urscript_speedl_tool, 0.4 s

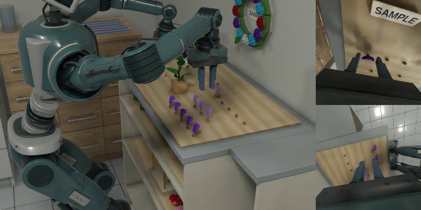R 141 532 1185, 1 100 1, -95 1 -33, 23. L -7 666 1803, -24 97 -9, 32 -1 -95, 46. Base. Camera 713, -1 45 89, 100 2 0

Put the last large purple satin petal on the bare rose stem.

speedl(in_tool([0.000, 0.000, 0.000, 0.00, 0.00, 0.00]), a=5) # right
rq_move(202) # right
speedl(in_tool([0.000, 0.000, 0.000, 0.00, 0.00, 0.00]), a=5) # left
rq_move(196) # left
set_base([0.000, 0.000, 0.000])
